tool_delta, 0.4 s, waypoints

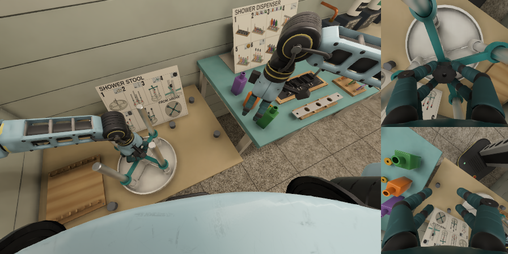R 208 372 285, 0 100 0, -55 0 -84, 44, tips 18 -30 131, 19 30 131, -19 30 131, -19 -30 131. L -223 580 210, 0 100 0, -64 0 -77, 22, tips 19 19 130, 19 -19 131, -19 -18 130, -19 18 131. Base. Camera 749, 0 87 50, 100 0 0

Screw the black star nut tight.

R501500500499500500499t500499500i500500499m500501499r500500500 L501500499500500495509t500505500i500494500m500494500r500506500 B500500499
